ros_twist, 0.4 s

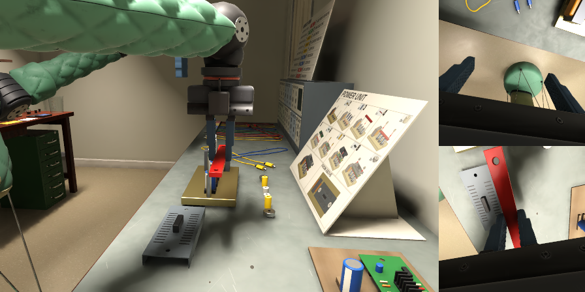R 824 -202 966, 0 0 -100, 100 -6 0, 19. L 671 314 1105, 0 0 -100, 0 -100 0, 110. Camera 841 -711 1107, -4 97 -24, 100 4 1

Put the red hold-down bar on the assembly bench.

right_twist: {linear: {x: 0.003, y: -0.021, z: -0.238}, angular: {x: 0.00, y: 0.00, z: 0.00}}
right_gripper: {position: 0.000}
left_twist: {linear: {x: 0.001, y: -0.002, z: 0.000}, angular: {x: 0.00, y: 0.00, z: 0.00}}
left_gripper: {position: 0.110}
